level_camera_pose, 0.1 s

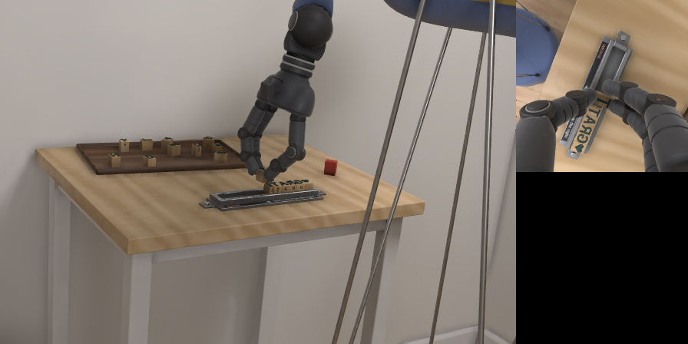R 47 406 1368, -23 97 -11, -77 -11 63, 11, tips 0 -19 176, 15 10 176, -15 20 178. Base. Camera 1273, 3 29 96, 100 -9 0
R512602592477597489423489563011t500500500i500500500m500500500 B500500500

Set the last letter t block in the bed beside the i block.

R512603592477597489423489563000t500506498m500491497
